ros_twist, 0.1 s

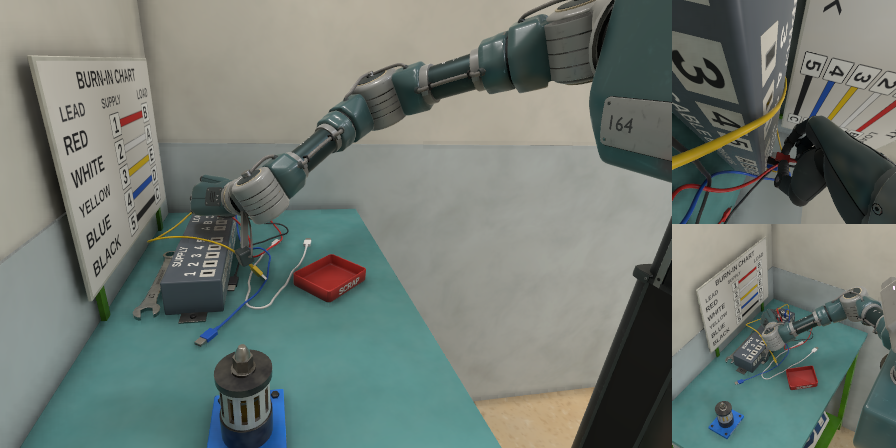R 616 -408 904, -8 -89 -44, 99 -13 9, 1, tips 16 34 106, 19 56 108, 7 45 62, -10 44 55, -22 42 51. Base. Camera 516 367 1194, -17 -91 -39, -98 17 4

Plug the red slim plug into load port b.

twist: {linear: {x: -0.011, y: 0.013, z: -0.008}, angular: {x: -0.02, y: -0.11, z: -0.28}}
gripper: {position: 0.000}
thumb: {thumb_x: 0.000, thumb_y: 0.000, thumb_z: 0.000}
index: {index_x: 0.000, index_y: 0.000, index_z: 0.000}
middle: {middle_x: 0.000, middle_y: 0.000, middle_z: 0.000}
ring: {ring_x: 0.000, ring_y: 0.000, ring_z: 0.000}
little: {little_x: 0.000, little_y: 0.000, little_z: 0.000}
cmd_vel: {linear: {x: 0.000, y: 0.000}, angular: {z: 0.00}}
